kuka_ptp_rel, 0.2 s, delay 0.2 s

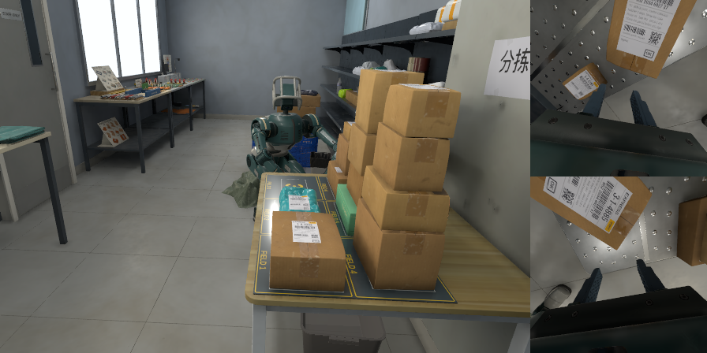R joints 70 22 -123 75 79 -49 6, 433 -150 272, -2 -3 -100, 84 -54 0, 62. L joints 69 11 -124 70 67 -50 1, 462 85 272, 16 7 -98, -96 -22 -17, 44. Torso joints 22. Base. Camera 2155 -1315 1307, -83 45 -34, 47 88 3

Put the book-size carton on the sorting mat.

R: PTP_REL {A1 -4.87, A2 -4.38, A3 0.04, A4 -10.76, A5 3.29, A6 2.60, A7 -5.89}
L: PTP_REL {A1 -5.57, A2 -4.02, A3 0.43, A4 -11.04, A5 1.12, A6 2.71, A7 -4.82}
